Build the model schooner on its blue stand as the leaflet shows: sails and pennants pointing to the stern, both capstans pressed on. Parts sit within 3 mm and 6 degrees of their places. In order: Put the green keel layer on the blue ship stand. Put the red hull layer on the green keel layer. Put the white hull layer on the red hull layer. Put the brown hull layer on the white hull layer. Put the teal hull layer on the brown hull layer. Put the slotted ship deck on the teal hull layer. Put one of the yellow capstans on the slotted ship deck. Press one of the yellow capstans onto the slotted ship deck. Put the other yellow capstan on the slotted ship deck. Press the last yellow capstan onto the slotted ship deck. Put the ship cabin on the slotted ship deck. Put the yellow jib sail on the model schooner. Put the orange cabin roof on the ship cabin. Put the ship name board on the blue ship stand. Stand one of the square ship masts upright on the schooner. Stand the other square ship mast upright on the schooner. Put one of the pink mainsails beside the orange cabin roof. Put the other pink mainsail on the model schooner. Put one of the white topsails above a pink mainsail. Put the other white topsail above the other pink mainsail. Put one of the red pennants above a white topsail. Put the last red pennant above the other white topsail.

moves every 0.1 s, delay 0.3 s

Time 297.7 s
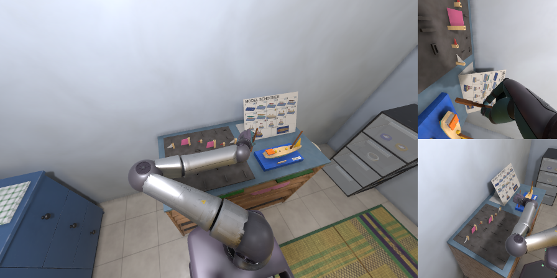C548 R564647379576557530466496594000t515539625i516555626m507546562r490543555l478542550e457603311 E484547

R570509513e561512555
R570512513e564512549
R567516512
R557522510
R543528507
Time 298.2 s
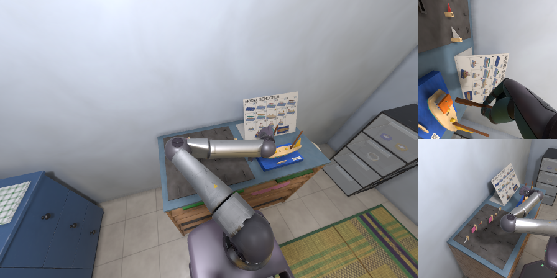C548 R591648385576557530466496594000t515539625i516555626m507546562r490543555l478542550e481607335 E484547

R526528503
R513524501
R505516499
hold
hold
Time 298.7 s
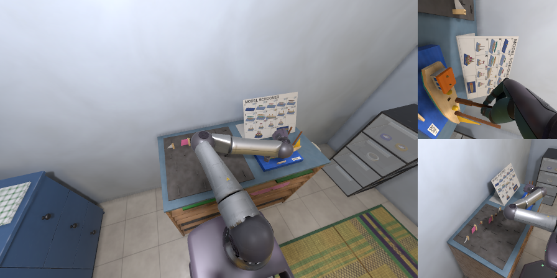C548 R610658389576558530466496594000t515539625i516555626m507546562r490543555l478542550e496615345 E484547

hold
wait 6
R500502498501502500500
R501502498503503501500
R501503498504504501500
R501503499504503501500
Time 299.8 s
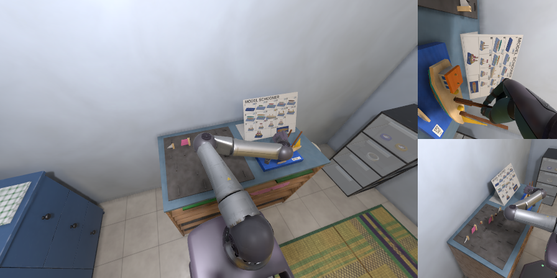C548 R610661389576557530466496594000t515539625i516555626m507546562r490543555l478542550e497617345 E484547

hold
hold
R500501499501501500500
hold
hold
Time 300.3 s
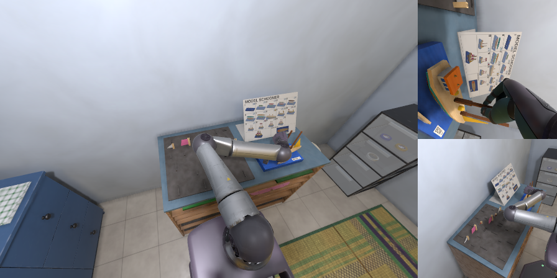C548 R611661389577557530470492595000t515539625i516555626m507546562r490543555l478542550e496617344 E484547

hold
Rt504513496
hold
hold
hold
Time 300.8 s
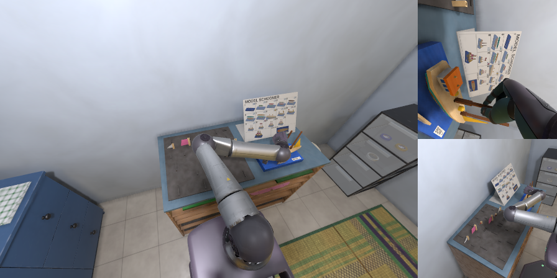C548 R610661389577557529470491595000t515539625i516555626m507546562r490543555l478542550e495618344 E484547

Rt501514495
R501500498499500500500
R501500498497499499500
R501500499495498498500
R501500499494497497500
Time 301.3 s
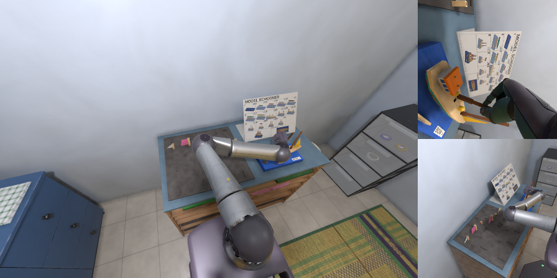C548 R610661389577557529470491595000t517538625i516555626m507546562r490543555l478542550e495618344 E484547

R501500499494497497500
R501500499
hold
hold
hold
